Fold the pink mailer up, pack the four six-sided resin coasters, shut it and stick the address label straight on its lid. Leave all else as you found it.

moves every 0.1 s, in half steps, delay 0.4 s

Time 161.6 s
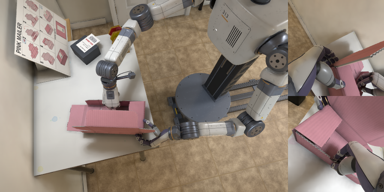C567 R463726340499598519502519402000t515538624i522551626m504551626r488549621l473548609e494675427 L492721303418520554543459580061t512502624i520426626m505426625r488426621l472405607e621726312

L488516508487502511500m498500501r501501502
L489518510489502510500
L489516510492502507500m501500500r501499499
Lm502501499r502498498
Lm503501498r502497498
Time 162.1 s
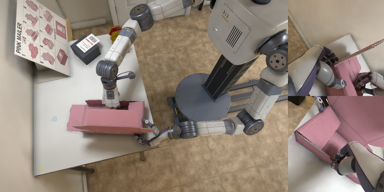C567 R463726340499598520502520402000t515538624i522551626m504551626r488549621l473548609e494675427 L491722304417517552546468583061t515502624i520426626m504426625r486426622l472405607e621728314

Lr500499499
Lm501502499r499501500
Rt504533484m500495497r500497499 Lm499502500r499501501
R502506499499500498500t502517494i498492497m500497499r500499499 L490512508495502497500m497502502
R502502499497500499500t500499500i500501500m500501500r500501500 L486510509492510494500
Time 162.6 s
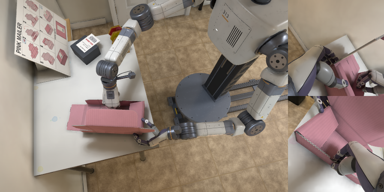C567 R462726340499598520502520402000t515538624i522551626m504551626r488549621l473548609e494675427 L490722304417514553549474583062t520503624i520426626m505426625r489425621l472405607e622727314

R501500497t500498500i501502500m500503500r500502500l500503500e497496505 L484510507492516494500
R503500495t501497500i501506501m500505500r500505500l499505500e498494501 L485508507492518494500m501500499
R501482496499500498500t501492499i500513500m500512500r500510500l499513500e498490501 L490508503492512496500m502500498
R501458497t502479499i500526501m500523501r500520501l499523501e494480502 L496510501495506497500m503500498
R502438499496508501500t501476498i499519500m500519500r500523501l499522501e488472514 Li501501500
R508432498490518503500t500483498i499513499m500514499l500513500 L499510503m500500501
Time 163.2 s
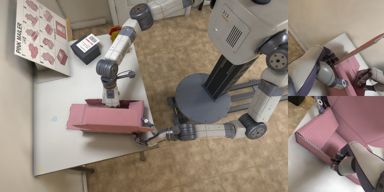C567 R463726340499598519502519402002t514534625i522551625m504551625r488550621l473549609e494675428 L489722305421517559554476580063t521504624i520426626m503426626r488425622l472405607e621724308

R521442493485534505500t499498500r500509500l501509499 Li501502499m498500501
R540460487480552509500t499505501 Li501502499
R555478482474562511500t500506501 Lm498501500
R562490478471564509500 Li500502500m498501501
R566498476471566507500 Li499501500
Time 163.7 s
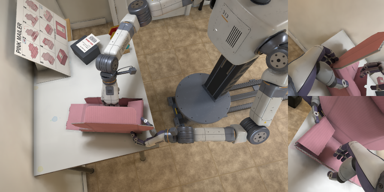C567 R464715339499599516496516401050t516510623i521576626m504575625r488575622l472575610e492670431 L488722306425520563559477578063t521504624i521426626m506426624r488425622l472405607e620720303

R567502474473566509500t500501500 Li498501501m500502501
R567506474471566509500
R563506473472566511500
R560510476474566511500
R555512476476566510500
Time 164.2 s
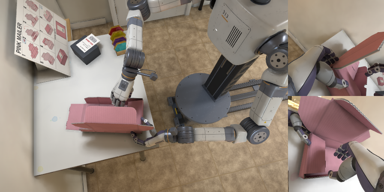C567 R477709334493600496447493415048t515515624i521578625m504578625r488578622l473580609e491673440 L488722305425520563558477578063t521504624i522427625m503426626r488425622l472405607e620720303

R547518476477568512500e555536411
R537522479477568514500e561532411
R516528484481558513500e553526430
R491536490488540508500
R469536495494522502500
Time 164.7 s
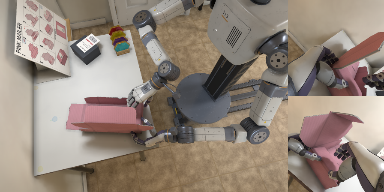C567 R491710328478596481414472456047t515516624i521578625m504578625r488578622l473580609e499685424 L488722305425520563558477578063t520504624i520427626m503426626r488425622l472405607e620720303

R462534500498508494500
R466530500500498475500
R474530498501490451500
R480532496500486437500
R482536497502486434500m500499501e490504522
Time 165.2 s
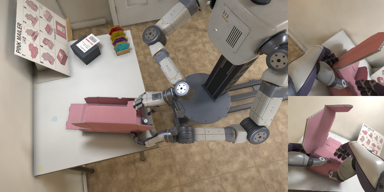C567 R495717324460590481408461506047t515516624i521578625m504578625r488578622l473580609e509691410 L488722305425520563558477578063t520505624i520427626m503426627r488425622l472405607e620720303

R491530497501490451500
R495514497499494477500
hold
R500500500500500500500
R500502500
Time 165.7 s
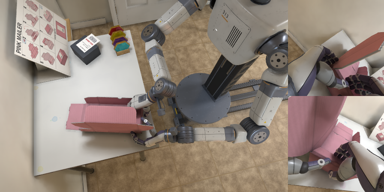C567 R490725323500598479400500499047t515516624i521578625m504579625r488578622l473580609e508694415 L488722306425520563558477578063t520504624i520427626m503426626r488425622l472405607e620720303

R500504500499500498500t500505500i500495500r500495500l500495500 Li501499499m501499498
R497512505496498493500 Li502498498m502498497
R497520509489496487500i500495500r500494500l500495500 Lm503498497
R497522509489496487500t500504500i500501500r500500499l500495500 Li501500500m501500500
R500518506493498492500t500504500i500502500r500501500l500495500 Li499501501m499501501
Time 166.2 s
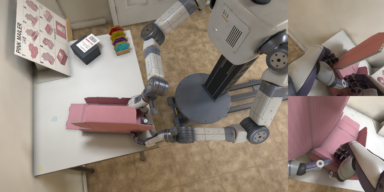C567 R490727323511597479401510497047t515516624i521578625m504578626r488578622l473580609e507694416 L488722306425520563558477578063t520504624i520427626m503427626r488425622l472405607e620720303

R503512503t500504500r500502500l500495500 L498508501497500499500i498505501
R504508501499500498500t500504500l500495500 Li498507501m498502501
R506506500t500504500l500495500 Lm498502502
R508504499t500504500l500495500 L499506503500498500500m500501501
R508504498504500501500t500504500l500498500 L496492508505490503500i500501500m501500500
